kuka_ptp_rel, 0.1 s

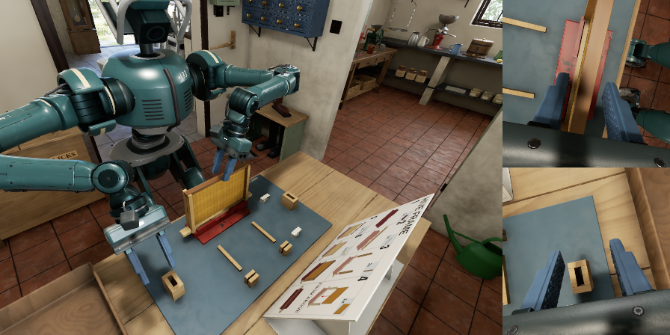R joints 98 69 -103 120 -122 66 64, 504 -307 158, 58 -5 -81, -9 -100 0, 48. L joints 98 23 -89 104 -77 73 -14, 400 -33 204, -3 -35 -94, -100 8 1, 36. Torso joints 349. Base. Camera 811 -415 648, -50 63 -60, 75 66 7

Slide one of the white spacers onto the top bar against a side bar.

L: PTP_REL {A1 0.87, A2 1.82, A3 0.36, A4 0.83, A5 -0.10, A6 0.19, A7 1.73}
